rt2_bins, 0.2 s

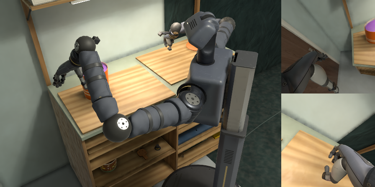R 424 -627 103, 2 -1 -100, 63 -77 2, 16, tips 17 25 106, 17 69 108, 7 43 74, -10 40 66, -21 39 59. L 519 321 405, 0 0 -100, -100 0 0, 96, tips 15 12 123, 21 -106 124, 4 -106 125, -13 -107 122, -28 -104 102. Base. Camera -138 1104 1056, 34 -73 -59, -92 -38 -6

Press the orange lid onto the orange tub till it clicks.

0 110 96 120 129 130 111 213 128 128 128 128 128 128 128 128 128 128 128 128 128 128 128 128 128 128 128 128 128 0 128 128 128 128 128 128 128 128 128 128 128 128 128 128 128 128 128 128
